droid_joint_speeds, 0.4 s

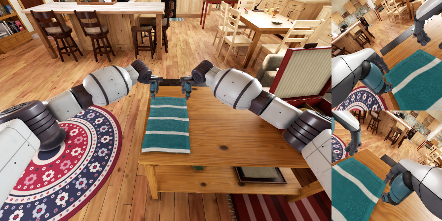R joints 85 32 -67 78 46 -60 38, 908 -131 885, 0 4 -100, 99 15 0, 34, tips 21 31 153, 30 85 154, 6 85 154. L joints 89 28 -74 76 46 -59 42, 913 71 885, 0 -3 -100, -99 17 -1, 35, tips 21 -30 153, 30 -86 154, 6 -86 154. Torso joints 483. Base. Head 0 45. Camera 195 0 1449, 71 0 -71, 0 -100 0

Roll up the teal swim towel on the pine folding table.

[0.00, -0.32, -0.04, -0.56, -0.01, 0.28, -0.18, 0.71, 0.000, 0.000, 0.000, 0.000, 0.000, 0.000, 0.000, 0.000, 0.000, -0.03, -0.27, -0.02, -0.59, 0.06, 0.30, -0.27, 0.70, 0.000, 0.000, 0.000, 0.000, 0.000, 0.000, 0.000, 0.000, 0.000, 0.000, 0.000, 0.000, 0.000, 0.00, 0.00]
